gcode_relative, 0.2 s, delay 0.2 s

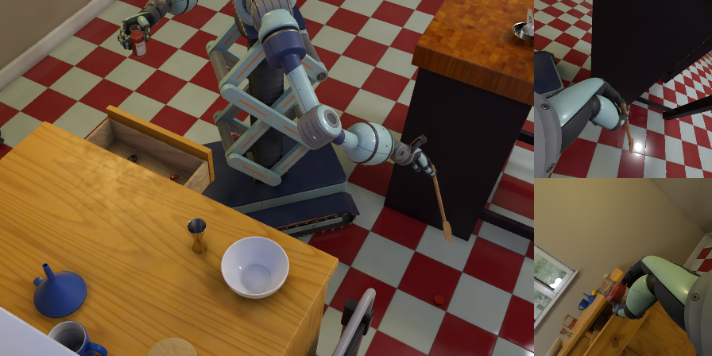R 425 -12 929, 0 100 -1, 100 0 5, 36, tips 15 21 124, 21 72 125, 4 72 126, -12 72 122. L -400 523 634, -57 52 -64, 35 85 39, 0, tips 16 -48 121, 22 -68 129, 4 -57 124, -10 -43 56. Camera 441 1560 2081, -17 -62 -77, -96 27 0

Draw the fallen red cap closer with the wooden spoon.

T1 G91 G1 X0.0 Y0.0 Z0.0 A0.0 B0.0 C0.0 S21.0
T2 G91 G1 X-2.0 Y-0.4 Z2.3 A0.5 B-0.4 C-0.5 S0.0
